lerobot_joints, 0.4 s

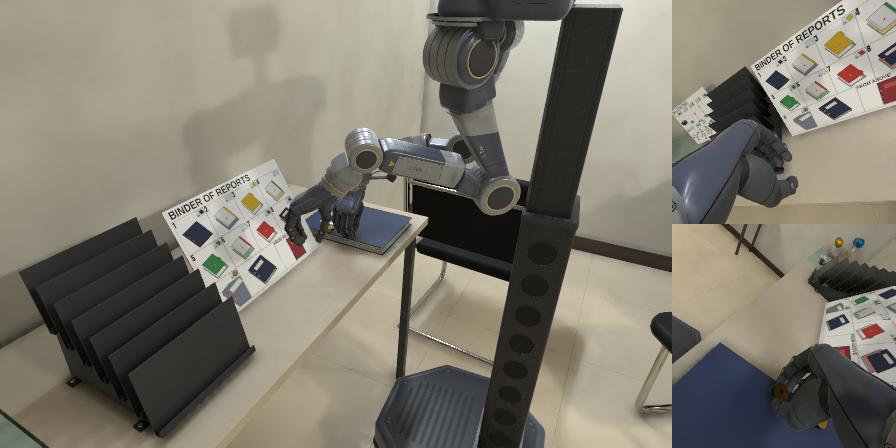R joints 8 13 -14 59 42 -71 -94, 415 -84 42, 0 0 -100, 6 100 0, 16, tips 15 32 124, 20 64 125, 4 62 124, -13 60 121, -28 62 110. L joints 55 -20 -21 126 6 -72 -22, 344 301 241, 0 0 -100, -97 -26 0, 20, tips 15 -29 124, 21 -64 126, 4 -64 125, -12 -65 122, -28 -67 109. Torso joints 759. Base. Camera -96 1077 739, 39 -80 -47, -90 -44 -1
{"right_j1.pos": 7.7, "right_j2.pos": 13.4, "right_j3.pos": -13.6, "right_j4.pos": 59.2, "right_j5.pos": 42.0, "right_j6.pos": -71.1, "right_j7.pos": -94.4, "right_grip.pos": 16, "right_thumb_x.pos": 14.7, "right_thumb_y.pos": 32.2, "right_thumb_z.pos": 123.6, "right_index_x.pos": 20.4, "right_index_y.pos": 64.2, "right_index_z.pos": 125.2, "right_middle_x.pos": 3.6, "right_middle_y.pos": 62.0, "right_middle_z.pos": 124.3, "right_ring_x.pos": -12.8, "right_ring_y.pos": 60.4, "right_ring_z.pos": 121.3, "right_little_x.pos": -27.8, "right_little_y.pos": 62.3, "right_little_z.pos": 109.7, "left_j1.pos": 54.6, "left_j2.pos": -20.2, "left_j3.pos": -21.1, "left_j4.pos": 125.6, "left_j5.pos": 6.1, "left_j6.pos": -72.0, "left_j7.pos": -21.9, "left_grip.pos": 21, "left_thumb_x.pos": 15.1, "left_thumb_y.pos": -29.4, "left_thumb_z.pos": 124.2, "left_index_x.pos": 21.0, "left_index_y.pos": -64.2, "left_index_z.pos": 125.5, "left_middle_x.pos": 4.1, "left_middle_y.pos": -64.5, "left_middle_z.pos": 125.3, "left_ring_x.pos": -12.5, "left_ring_y.pos": -65.0, "left_ring_z.pos": 121.7, "left_little_x.pos": -27.6, "left_little_y.pos": -67.2, "left_little_z.pos": 109.2, "t1.pos": 759.0, "forward.pos": 0.0, "left.pos": 0.0, "turn_left.pos": 0.0}

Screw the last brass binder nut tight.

{"right_j1.pos": 6.8, "right_j2.pos": 4.6, "right_j3.pos": -11.6, "right_j4.pos": 68.4, "right_j5.pos": 38.6, "right_j6.pos": -57.9, "right_j7.pos": -75.4, "right_grip.pos": 1, "right_thumb_x.pos": 18.7, "right_thumb_y.pos": 57.4, "right_thumb_z.pos": 113.4, "right_index_x.pos": 19.9, "right_index_y.pos": 49.8, "right_index_z.pos": 120.8, "right_middle_x.pos": 3.9, "right_middle_y.pos": 57.9, "right_middle_z.pos": 122.9, "right_ring_x.pos": -12.9, "right_ring_y.pos": 60.3, "right_ring_z.pos": 121.3, "right_little_x.pos": -27.0, "right_little_y.pos": 63.0, "right_little_z.pos": 109.7, "left_j1.pos": 54.6, "left_j2.pos": -20.0, "left_j3.pos": -21.3, "left_j4.pos": 125.4, "left_j5.pos": 5.9, "left_j6.pos": -72.0, "left_j7.pos": -21.7, "left_grip.pos": 20, "left_thumb_x.pos": 15.1, "left_thumb_y.pos": -29.8, "left_thumb_z.pos": 124.4, "left_index_x.pos": 21.0, "left_index_y.pos": -64.7, "left_index_z.pos": 125.5, "left_middle_x.pos": 4.1, "left_middle_y.pos": -64.0, "left_middle_z.pos": 125.5, "left_ring_x.pos": -12.5, "left_ring_y.pos": -64.9, "left_ring_z.pos": 121.7, "left_little_x.pos": -27.6, "left_little_y.pos": -67.1, "left_little_z.pos": 109.1, "t1.pos": 759.0, "forward.pos": 0.0, "left.pos": 0.0, "turn_left.pos": 0.0}
